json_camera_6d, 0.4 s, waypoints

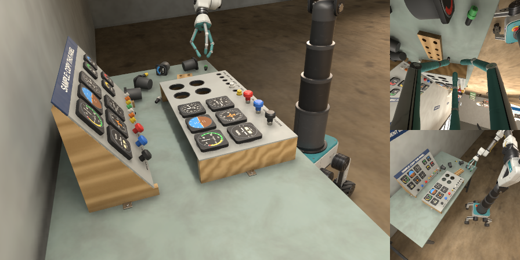R 45 -372 1505, 4 98 -19, 95 -10 -30, 33, tips 0 -23 200, 20 11 200, -20 12 199. Base. Camera 1392, -8 -85 -53
{"arm": {"position": [0.045, -0.372, 1.505], "rotation": [0.309, 0.168, 0.936, 0.950, -0.096, -0.296], "gripper": 0.033, "thumb": [0.000, -0.023, 0.200], "index": [0.020, 0.011, 0.200], "middle": [-0.020, 0.012, 0.199]}, "base": [0.000, 0.000, 0.000]}

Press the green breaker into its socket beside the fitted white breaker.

{"arm": {"position": [0.057, -0.395, 1.627], "rotation": [0.575, 0.290, 0.765, 0.818, -0.190, -0.542], "gripper": 0.034, "thumb": [0.000, -0.023, 0.200], "index": [0.020, 0.011, 0.199], "middle": [-0.020, 0.012, 0.199]}, "base": [0.000, 0.000, 0.000]}
